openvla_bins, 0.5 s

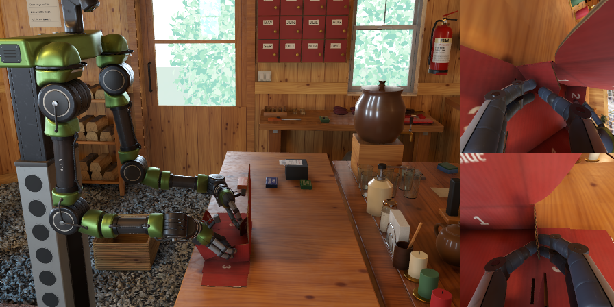R 4 332 1561, 80 57 20, 2 30 -95, 0, tips 0 -6 143, 12 8 144, -12 8 147. L 41 270 1769, 45 77 -44, -2 -49 -87, 4, tips 0 10 145, 12 -10 146, -12 -11 147. Base. Camera 1650, -1 -95 -30

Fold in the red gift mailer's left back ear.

128 128 128 128 128 128 0 128 128 128 128 128 128 128 128 128 108 114 152 128 148 135 18 128 129 128 128 128 128 128 128 128 128 128 128
